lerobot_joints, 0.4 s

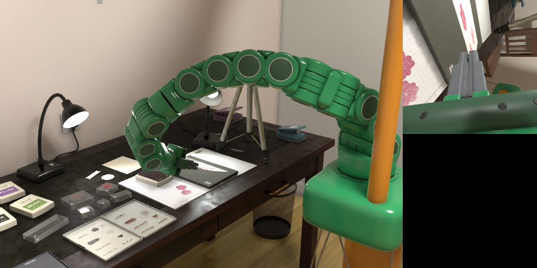R joints -73 21 21 15 122 -35 58, 539 250 79, -4 -88 -47, -2 -47 88, 1. Camera -474 1303 731, 64 -69 -35, -74 -67 -2
{"j1.pos": -73.0, "j2.pos": 21.1, "j3.pos": 21.1, "j4.pos": 14.9, "j5.pos": 122.1, "j6.pos": -34.9, "j7.pos": 58.2, "grip.pos": 2}

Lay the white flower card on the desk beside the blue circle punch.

{"j1.pos": -72.9, "j2.pos": 21.1, "j3.pos": 20.4, "j4.pos": 14.8, "j5.pos": 121.6, "j6.pos": -36.0, "j7.pos": 57.6, "grip.pos": 0}
